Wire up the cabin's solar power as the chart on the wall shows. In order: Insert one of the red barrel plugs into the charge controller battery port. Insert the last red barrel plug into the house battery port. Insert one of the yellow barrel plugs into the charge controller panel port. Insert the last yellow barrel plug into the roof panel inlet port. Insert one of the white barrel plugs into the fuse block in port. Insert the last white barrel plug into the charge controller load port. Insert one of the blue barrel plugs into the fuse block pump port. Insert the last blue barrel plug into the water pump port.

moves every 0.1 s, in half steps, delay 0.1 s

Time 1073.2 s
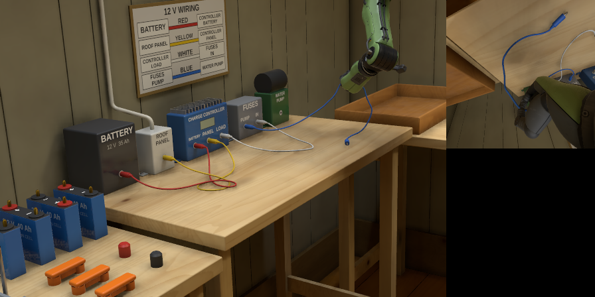C516 R595592760503496600437578505000t519541605i520549606m507545563r490543556e616527764

R500510500484524547500
R501506502489516531500
R500502500
hold
hold
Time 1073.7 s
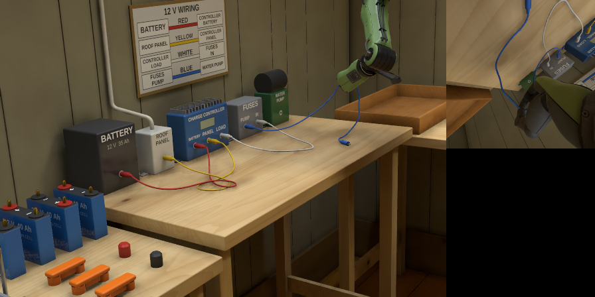C516 R595595760516508598419558509000t519541605i520549606m507545563r490543556e616527764

hold
R501506502492510521500
R501512502486522542500
R503516503483528550500
R506516504483530550500
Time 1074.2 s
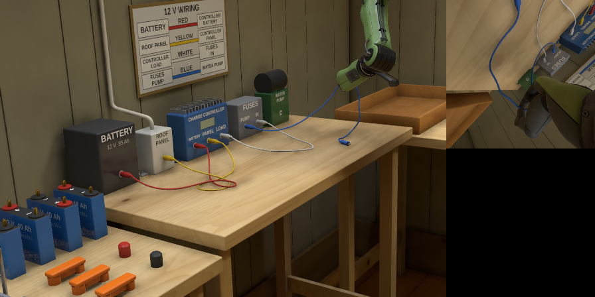C516 R596597760524519595411542514000t519541605i520549606m507545563r490543556e616527764

R508518506484530549500
R510518505484530549500
R512518505484530549500
R514520504484530547500
R516522503484532547500
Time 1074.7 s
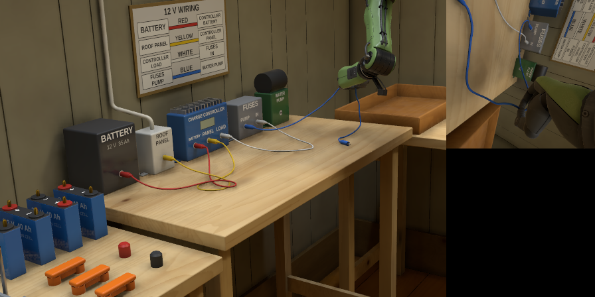C516 R599603761534546582407504537000t519541605i520549606m507545563r490543556e621529765

R518524505484532547500
R520538504480530542500
R520558504473526534500
R518576503468518519500
R515584501466508507500
